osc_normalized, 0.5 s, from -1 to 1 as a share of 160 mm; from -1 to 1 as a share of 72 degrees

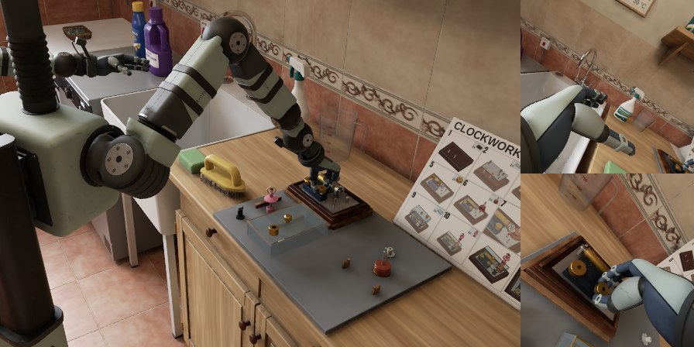R 525 -408 72, 0 1 -100, 86 -51 0, 18, tips 13 24 104, 21 54 106, 6 55 105, -8 36 47. L 535 201 270, 19 -97 -15, -98 -19 1, 81, tips 13 10 103, 18 -89 104, 3 -89 105, -11 -90 102. Base. Camera -514 -808 761, 75 42 -51, 50 -86 3

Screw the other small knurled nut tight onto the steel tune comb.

[0.006, 0.001, 0.000, -0.007, 0.001, -0.767, 0.92, 0.000, 0.000, 0.000, 0.000, 0.000, 0.000, 0.000, 0.000, 0.000, 0.000, 0.000, 0.000, -0.001, 0.004, 0.000, 0.000, 0.000, 0.000, -1.00, 0.000, 0.000, 0.000, 0.000, 0.000, 0.000, 0.000, 0.000, 0.000, 0.000, 0.000, 0.000, 0.000, 0.000, 0.000]
